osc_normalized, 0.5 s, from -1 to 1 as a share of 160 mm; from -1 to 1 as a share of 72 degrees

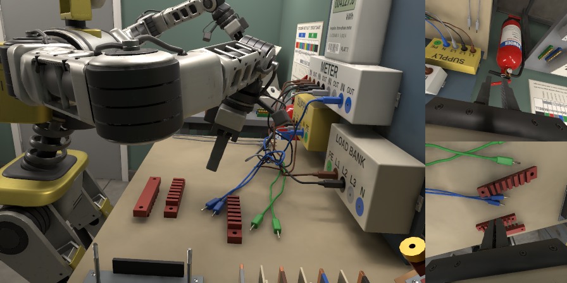R 343 -190 95, -28 5 -96, -19 -98 0, 3. L 483 326 267, 64 -5 -77, 8 100 0, 21. Base. Camera 306 -764 334, 5 95 -32, 100 -4 4

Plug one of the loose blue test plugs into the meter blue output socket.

[-0.047, -0.046, -0.146, -0.012, 0.095, 0.474, 0.88, 0.000, 0.000, 0.000, 0.000, 0.000, 0.000, 0.62, 0.000, 0.000, 0.000]
